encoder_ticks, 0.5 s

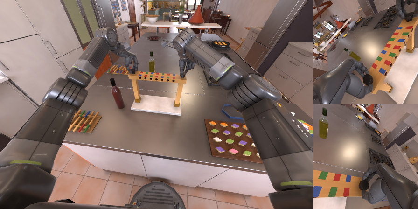R joints 90 11 -69 58 42 -95 67, 656 -112 293, 0 -1 -100, 87 -49 1, 26, tips 7 26 123, 25 66 125, 6 68 125, -9 40 62, -21 39 55. L joints 84 21 -47 46 64 -78 -12, 683 199 291, 0 0 -100, -87 49 0, 27, tips 18 -26 124, 23 -70 126, 5 -67 125, -10 -40 62, -21 -39 55. Torso joints 391. Base. Head 4 45. Camera 76 7 605, 70 4 -71, 6 -100 0
3075,2171,1263,2707,2531,964,2814,26,7,26,123,25,66,125,6,68,125,-9,40,62,-21,39,55,3009,2282,1511,2576,2771,1159,1908,27,18,-26,124,23,-70,126,5,-67,125,-10,-40,62,-21,-39,55,391,0,0,2048,2089,2560

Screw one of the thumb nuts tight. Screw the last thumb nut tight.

3062,2209,1276,2757,2564,1020,2709,39,14,19,124,24,73,125,6,74,125,-9,40,65,-21,40,57,2988,2288,1514,2646,2681,1147,2073,39,15,-19,124,24,-75,125,6,-75,125,-10,-40,64,-21,-40,56,391,0,0,2048,2087,2560
